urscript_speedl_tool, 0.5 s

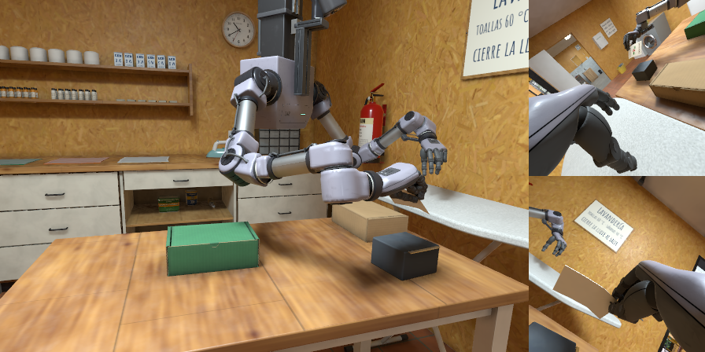R 357 173 739, 74 62 27, 58 -79 21, 0, tips 15 41 124, 21 54 125, 5 52 125, -12 42 58, -28 39 52. L 630 187 1211, -3 97 -23, 13 24 96, 82, tips 15 2 124, 25 -95 125, 5 -95 125, -11 -40 66, -27 -37 59. Base. Camera 380, 0 17 98, 100 -2 0

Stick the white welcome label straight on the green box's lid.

speedl(in_tool([0.000, 0.000, 0.000, 0.00, 0.00, 0.00]), a=5) # right
rq_move(255) # right
set_thumb([-0.002, -0.002, -0.001]) # right
set_index([0.000, 0.000, 0.000]) # right
set_middle([0.000, 0.000, 0.000]) # right
set_ring([0.000, 0.000, 0.000]) # right
set_little([0.000, -0.001, 0.003]) # right
speedl(in_tool([0.000, 0.000, 0.000, 0.00, 0.00, 0.00]), a=5) # left
rq_move(38) # left
set_thumb([0.000, 0.000, 0.000]) # left
set_index([0.000, 0.000, 0.000]) # left
set_middle([0.000, 0.000, 0.000]) # left
set_ring([0.000, 0.000, 0.000]) # left
set_little([0.000, 0.000, 0.000]) # left
set_base([-0.079, -0.095, -0.118])
